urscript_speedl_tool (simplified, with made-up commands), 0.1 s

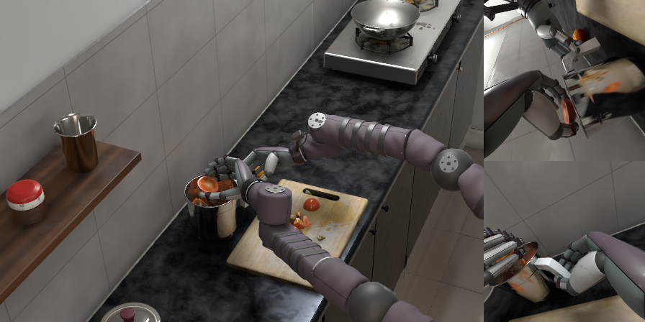R -55 1272 1621, -64 47 -61, -69 0 72, 14, tips 14 27 140, 21 55 140, 4 56 140, -13 55 136, -27 54 121. L -143 1203 1536, -90 30 32, -32 4 -95, 46, tips 16 -10 140, 21 -69 140, 4 -73 140, -12 -65 136, -27 -68 121. Camera 1364, -3 59 81, 100 5 0

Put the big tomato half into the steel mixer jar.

right: speedl(in_tool([0.000, 0.000, 0.000, 0.00, 0.00, 0.00]), a=5)
right: rq_move(255)
right: set_thumb([0.000, 0.000, 0.000])
right: set_index([0.000, 0.000, 0.000])
right: set_middle([0.000, 0.000, 0.000])
right: set_ring([0.000, 0.000, 0.000])
right: set_little([0.000, 0.000, 0.000])
left: speedl(in_tool([0.018, 0.000, 0.030, 0.00, 0.00, 0.00]), a=5)
left: rq_move(184)
left: set_thumb([0.000, 0.000, 0.000])
left: set_index([0.000, 0.000, 0.000])
left: set_middle([0.000, 0.000, 0.000])
left: set_ring([0.000, 0.000, 0.000])
left: set_little([0.000, 0.000, 0.000])
